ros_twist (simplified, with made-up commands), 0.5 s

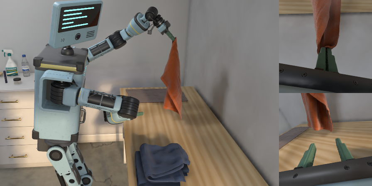R 417 43 990, 87 46 -16, 47 -88 2, 52. L 651 215 1417, 69 -2 -73, 20 97 15, 3. Base. Camera 245 -1520 1772, 10 92 -38, 99 -11 1

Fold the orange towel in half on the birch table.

right_twist: {linear: {x: -0.026, y: -0.012, z: -0.001}, angular: {x: 0.00, y: 0.00, z: 0.00}}
right_gripper: {position: 0.052}
left_twist: {linear: {x: -0.023, y: -0.006, z: 0.003}, angular: {x: 0.34, y: 0.17, z: -0.35}}
left_gripper: {position: 0.003}
cmd_vel: {linear: {x: 0.000, y: 0.000}, angular: {z: 0.000}}
